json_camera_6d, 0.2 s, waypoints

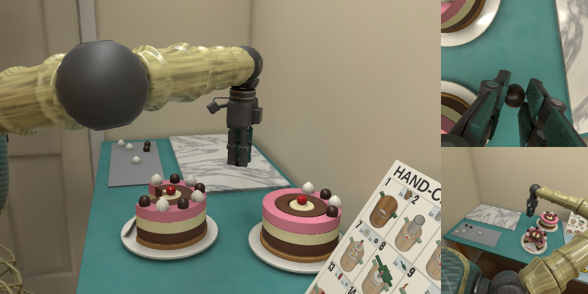R 48 24 1008, -3 95 32, 31 -30 90, 22. Camera 481, 2 -95 -32
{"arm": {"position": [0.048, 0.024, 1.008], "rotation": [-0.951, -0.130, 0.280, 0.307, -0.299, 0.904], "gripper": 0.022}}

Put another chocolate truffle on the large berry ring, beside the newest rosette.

{"arm": {"position": [0.090, 0.028, 0.972], "rotation": [-0.969, -0.102, 0.227, 0.248, -0.307, 0.919], "gripper": 0.017}}
